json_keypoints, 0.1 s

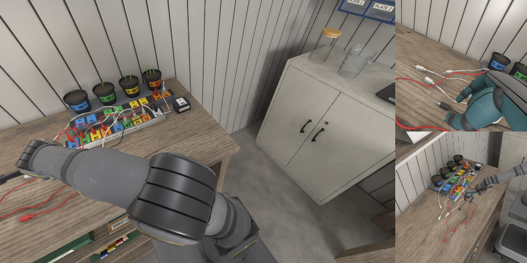R 442 370 113, 5 41 -91, 100 -4 4, 13, tips 13 21 104, 13 57 105, 5 36 62. Base. Head -30 49. Camera 7 120 571, 57 -34 -75, -51 -86 0
{"arm": {"points": [435.6, 321.0, 222.5, 425.6, 370.6, 112.4, 458.4, 369.1, 113.7], "thumb": [12.8, 21.5, 104.2], "index": [12.7, 57.5, 105.4], "middle": [5.5, 36.4, 62.1]}, "base": [0.0, 0.0, 0.000], "head": [-0.532, 0.849]}

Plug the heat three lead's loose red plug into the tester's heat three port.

{"arm": {"points": [397.1, 358.3, 170.4, 389.2, 426.1, 70.3, 422.3, 422.4, 70.8], "thumb": [12.7, 21.4, 104.2], "index": [12.6, 57.2, 105.4], "middle": [5.4, 36.4, 61.5]}, "base": [0.0, -0.1, 0.000]}
